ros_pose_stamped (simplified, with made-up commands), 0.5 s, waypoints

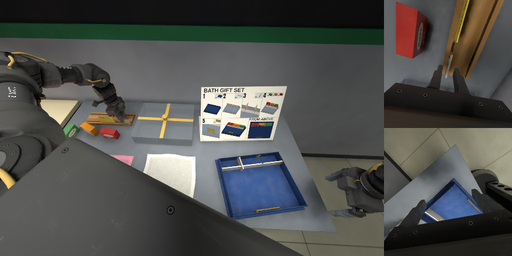R 401 -375 166, 0 0 -100, -100 0 0, 110. L 414 624 61, 0 -1 -100, 92 38 0, 26. Base. Head 25 54. Camera 116 31 683, 53 25 -81, 42 -91 0
right_pose: {position: {x: 0.4008, y: -0.3751, z: 0.1655}, orientation: {x: -0.708, y: 0.707, z: 0.001, w: 0.001}}
right_gripper: {position: 0.1100}
left_pose: {position: {x: 0.4142, y: 0.6243, z: 0.0609}, orientation: {x: 0.556, y: 0.831, z: -0.003, w: 0.001}}
left_gripper: {position: 0.0260}
base: {forward: 0.0000, left: 0.0000, turn_left: 0.000}
head: {pan: 0.436, tilt: 0.946}

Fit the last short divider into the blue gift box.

right_pose: {position: {x: 0.4010, y: -0.3753, z: 0.1653}, orientation: {x: -0.708, y: 0.707, z: 0.001, w: 0.001}}
left_pose: {position: {x: 0.4146, y: 0.6248, z: 0.0408}, orientation: {x: 0.556, y: 0.831, z: 0.000, w: 0.002}}
